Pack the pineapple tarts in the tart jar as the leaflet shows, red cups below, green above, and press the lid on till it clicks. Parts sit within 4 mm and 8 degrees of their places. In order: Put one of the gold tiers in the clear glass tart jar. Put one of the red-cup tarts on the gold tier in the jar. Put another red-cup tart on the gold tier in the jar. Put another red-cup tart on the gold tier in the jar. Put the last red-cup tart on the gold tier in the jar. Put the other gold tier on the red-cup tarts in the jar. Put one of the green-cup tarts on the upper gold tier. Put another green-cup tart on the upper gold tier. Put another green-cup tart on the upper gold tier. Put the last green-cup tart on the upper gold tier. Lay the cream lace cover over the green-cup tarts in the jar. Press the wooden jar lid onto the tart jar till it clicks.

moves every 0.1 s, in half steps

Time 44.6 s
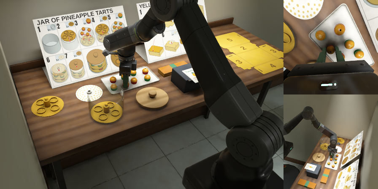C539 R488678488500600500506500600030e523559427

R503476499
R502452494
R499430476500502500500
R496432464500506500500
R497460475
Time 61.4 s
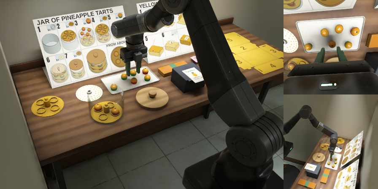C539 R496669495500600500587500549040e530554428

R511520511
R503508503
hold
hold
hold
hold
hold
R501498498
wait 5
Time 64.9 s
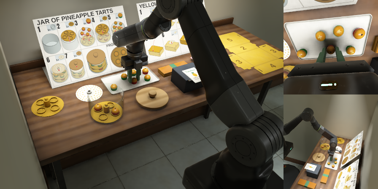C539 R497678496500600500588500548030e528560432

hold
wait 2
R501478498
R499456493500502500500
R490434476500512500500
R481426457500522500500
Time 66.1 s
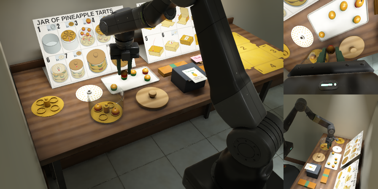C539 R486653473500600501599500516030e531543412

R461466412497530501500
R461472412499530502500
R459476411500532500500
R460484409498532499500
R460492409498530499500
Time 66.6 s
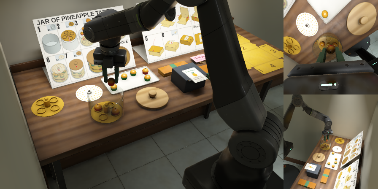C539 R475648449500600500599500487030e530537397

R463502417500528500500
R469512429499524502500
R481518453499514502500
R492520477500506500500
R499512493
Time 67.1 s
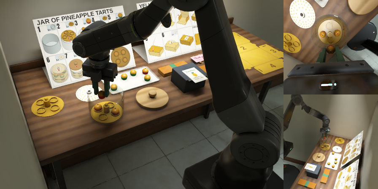C539 R468652435501600500596499472030e527537390

hold
hold
hold
hold
hold
R504498500
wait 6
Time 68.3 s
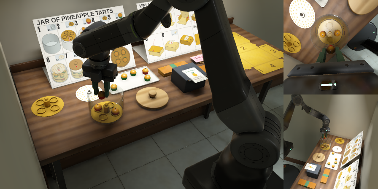C539 R468652436500600500596500472030e527537391

R503518499
R501542498
R501568498499500502500
R503584499
R504582500
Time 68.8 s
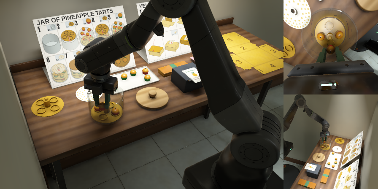C539 R468668435500600500596500472030e520542394

R503568499
R503546499
R503528499
R503512499
hold
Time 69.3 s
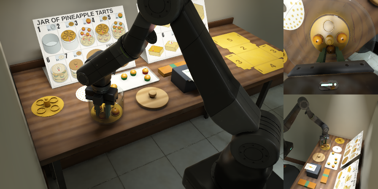C539 R468677435500600500596500472030e514548397

hold
R502498501500500500510
hold
R503498499
hold
hold
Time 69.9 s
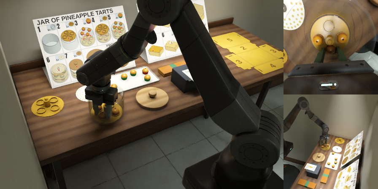C539 R468677435500600500596500472040e514548397

hold
R503494499
R503474499
R503448499
R504420500
R506404507
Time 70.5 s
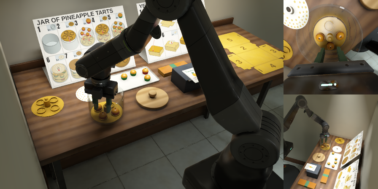C539 R468667435500600500596500472040e519543394

R519418532
R535444562
R547470585
R551484595
R553496596
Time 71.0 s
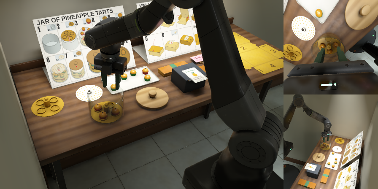C539 R477654453500600499596500472040e529539400

R552502598
R555506597
R555508597
R553510596
R553514596
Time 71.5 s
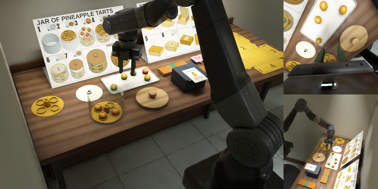C539 R491656479500600499596500472040e532544415

R553518596
R551522595
R551526595
R550530593
R547536585
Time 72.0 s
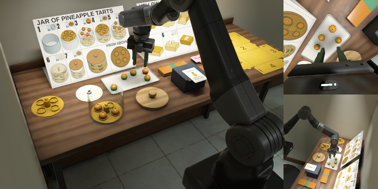C539 R504662505500600499596500472040e535555432

R541538572
R527534548
R513528525
R503514508
hold
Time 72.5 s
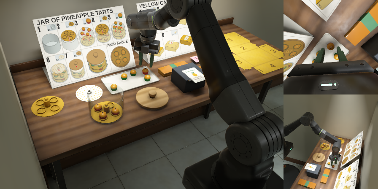C539 R511671517500600499596500472040e536564442

hold
hold
hold
R500500496
hold
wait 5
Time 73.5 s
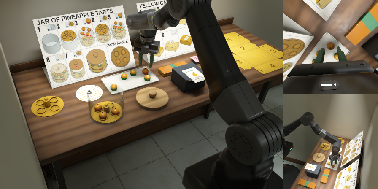C539 R510671517500600500596500472040e536564441

R499516497
R499534497
R501538498
R503526499
R501514498
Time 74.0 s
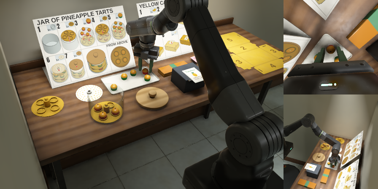C539 R510678517500600500596500472040e535568443

hold
hold
hold
R503498499501500498492
hold
R501498498
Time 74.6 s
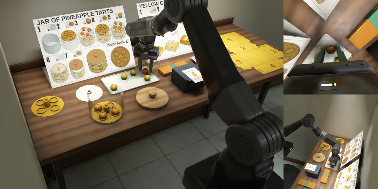C539 R510679517501600500596499472040e534568444

hold
hold
hold
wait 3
R501498498499500502497
hold
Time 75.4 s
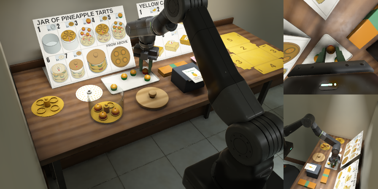C539 R510678517500600500596500472032e535568444

hold
hold
hold
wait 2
R498480495
R493460486
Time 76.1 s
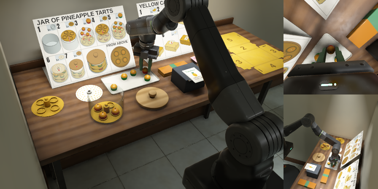C539 R510676516500600500596500472029e535567443

R485454470
R489474474
R496492490
R500500500500500500500
hold
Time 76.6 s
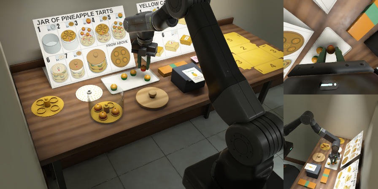C539 R508671513500600500596500472029e535563439

hold
R491490481
R479480461
R466468440
R459462427
R452458417
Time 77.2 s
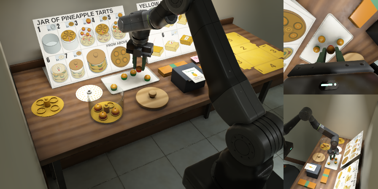C539 R501666501500600500596500473029e533555431

R453458415
R453460415
R453462415
R452464413
R452466413
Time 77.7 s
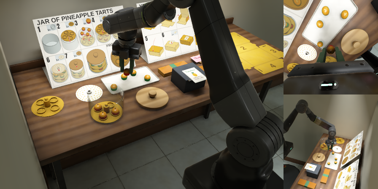C539 R488655478500600500596500472029e531545414

R452468413
R451472414
R454482418
R461494427
R475508451
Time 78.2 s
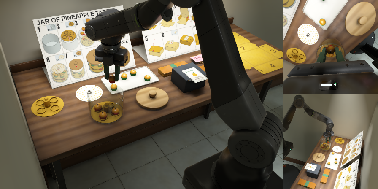C539 R475650456500600500596500472029e528539401

R487514475
R497510492
R502504496
hold
R503498499
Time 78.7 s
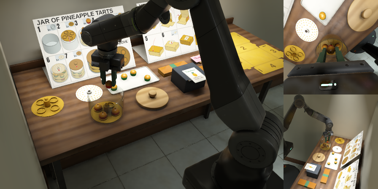C539 R473652453500600500596500472029e527540400

hold
hold
R504498502
hold
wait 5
R503518499
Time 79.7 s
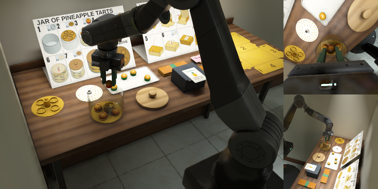C539 R473652453500600500596500472029e527540400

R503542499
R503568499
R503582499
R503580499
R503568499
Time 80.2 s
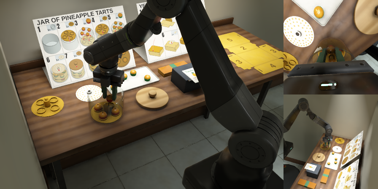C539 R473672453500600500596500472029e519547405

R503546499
R503528499
R503512499
hold
hold
R503498499500500500511
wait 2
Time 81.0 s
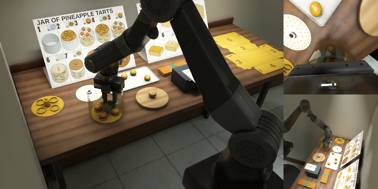C539 R473678453500600500596500473029e516551407

hold
hold
hold
R503494499
R503476499
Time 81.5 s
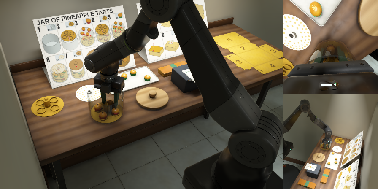C539 R473677453500600500596500473040e516551407

R503452499
R503424499
R500408500
R487418499499508502500
R475440498496516505500
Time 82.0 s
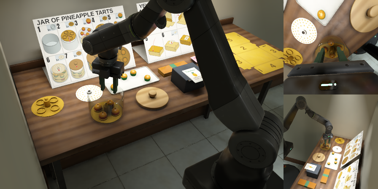C539 R472659453499600500595501470040e524543402

R464462498494524510500
R460476496493530512500
R458484496493532512500
R456490497492532514500
R456492497492534514500
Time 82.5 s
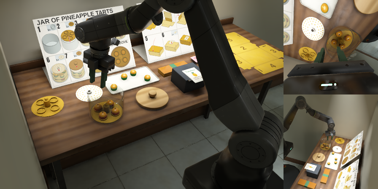C539 R461653452488599495584507446040e524543402

R456494497492534514500
R455496498492534514500
R455500498492534514500
R456502497492532514500
R456502497494532515500
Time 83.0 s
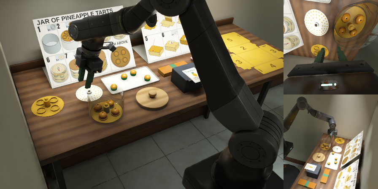C539 R448653452474596493561511422040e521545402

R456502497494534515500
R456504497492534514500
R456506497492532514500
R456508497492532514500
R456508497492534514500
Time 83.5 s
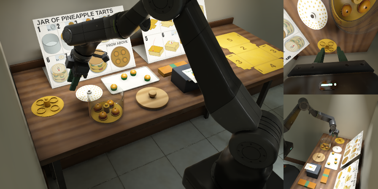C539 R435654451461592497533511406040e517548402

R458510497492534514500
R458512496494532515500
R458512496494532515500
R458516497492534514500
R460520498492534514500
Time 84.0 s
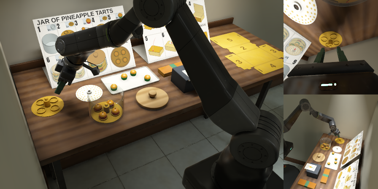C539 R423658451450586504500505400040e511552401

R467522497493530512500
R475522498495526511500
R483522499497518507500
R490522498498508504500
hold
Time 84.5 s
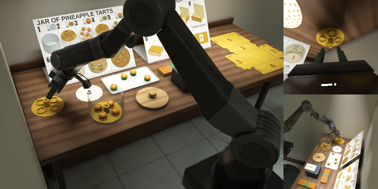C539 R416665450445583511480500402040e506557400

R503502499
hold
R503498499
hold
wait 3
R492510503
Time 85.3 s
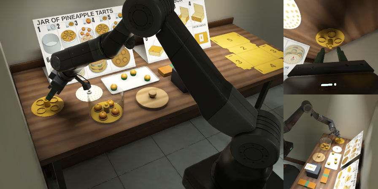C539 R416666450445582511480500402040e506557400

R482526506
R474540506500502500500
R472542505
R479534504
R488522504
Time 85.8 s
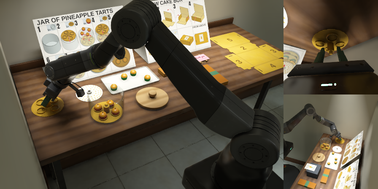C539 R409676452445583512479500402040e499566402

R496508500
hold
hold
hold
R502496501500500500479
hold
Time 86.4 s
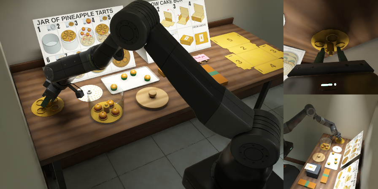C539 R408677452445583512480500402040e498568402

R503498499
hold
hold
hold
R503494499
R503474499499500502496
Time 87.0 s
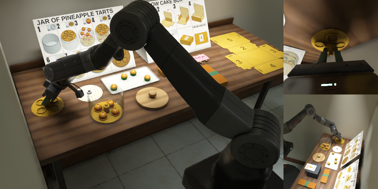C539 R408677452445583512479500402023e498568402

R507448499
R523424497500496500500
R541410495500494500500
R564412492500492500500
R583426489500492500500
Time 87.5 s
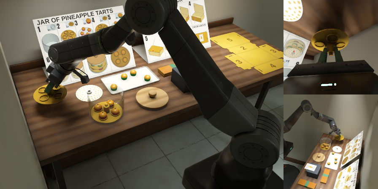C539 R416658451444582510483500401023e509553400

R594442487500492500500
R600456488501494498500
R606468486501494498500
R608476485498492499500
R610486486498492499500
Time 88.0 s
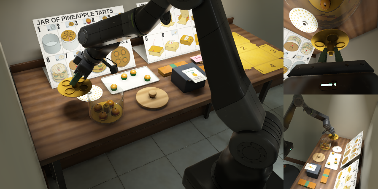C539 R443646447443582506490500401023e529537396

R609496487500492500500
R605506488500492500500
R594512487501494498500
R567518491
R537520494498498499500
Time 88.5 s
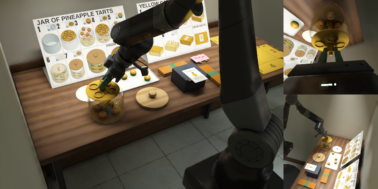C539 R468648444443582503495501400023e543530395

R514514497
hold
hold
R503498499
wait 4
R500520500
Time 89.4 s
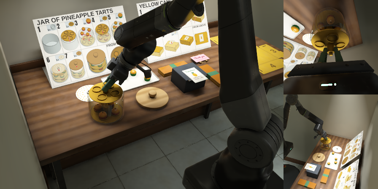C539 R470650444443582502496500400023e543531396

R500542500
R502556501
R503556499502500501500
R502544501
R503528499
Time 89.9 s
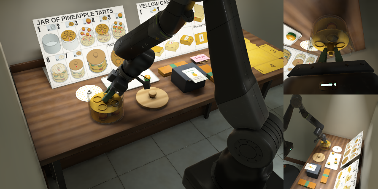C539 R469663444443582503496501400023e535536402

R503518499
R503514499
hold
hold
R501500498
hold
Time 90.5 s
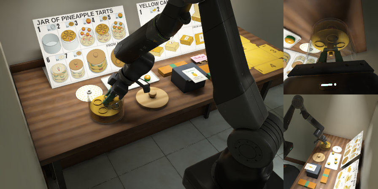C539 R470667445443582503496501400023e534538404

hold
R501500498500500500517
hold
hold
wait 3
R503484499
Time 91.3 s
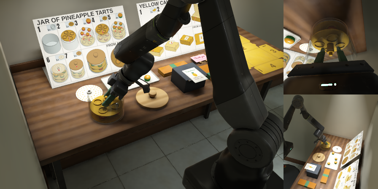C539 R469667444443582503496501400040e533538404

R503460499
R503444503501496498500
R505442513504486495500
R505450524508476490500
R507464531509470489500
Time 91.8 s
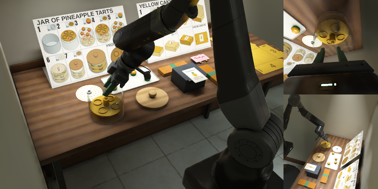C539 R470655447446584500506504400040e539533400

R505476535510466487500
R506484537510466487500
R508488538510466487500
R509492541510466487500
R507496540510464487500
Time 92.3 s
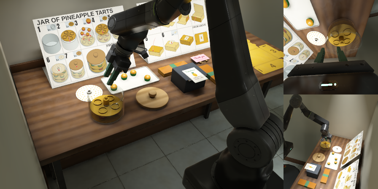C539 R471650458458591493538510408040e538536405

R507500540509464489500
R507504540511466489500
R508506538512466488500
R508510538512466488500
R508514538510466487500
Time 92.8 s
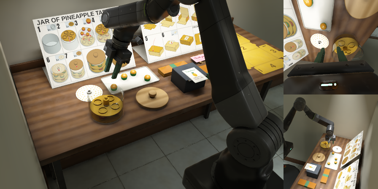C539 R473652469472596490567512426040e533542412

R507518535510466487500
R505520535512464488500
R507524531512464488500
R505526528510466487500
R505530524510466487500
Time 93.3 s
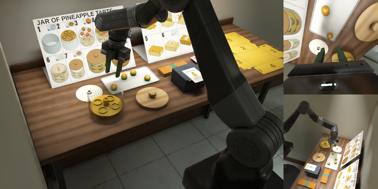C539 R474658478487599492588508453040e526550418

R505534519512466488500
R505536515511466489500
R504534512509468489500
R503532508508476490500
R503528503504486495500
